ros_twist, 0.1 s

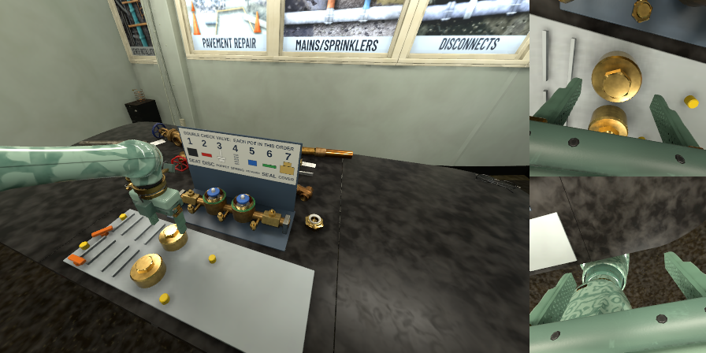R 339 -285 408, 0 -1 -100, -25 -97 0, 110. L 531 311 87, -1 1 -100, -22 -98 -1, 85. Base. Head 6 36. Camera 216 8 500, 80 8 -59, 10 -100 0

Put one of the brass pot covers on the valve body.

right_twist: {linear: {x: 0.000, y: 0.000, z: 0.000}, angular: {x: 0.00, y: 0.00, z: 0.00}}
right_gripper: {position: 0.110}
left_twist: {linear: {x: 0.004, y: 0.004, z: -0.106}, angular: {x: 0.00, y: 0.00, z: 0.00}}
left_gripper: {position: 0.085}
cmd_vel: {linear: {x: 0.000, y: 0.000}, angular: {z: 0.00}}
head: {pan: 0.00, tilt: 0.00}
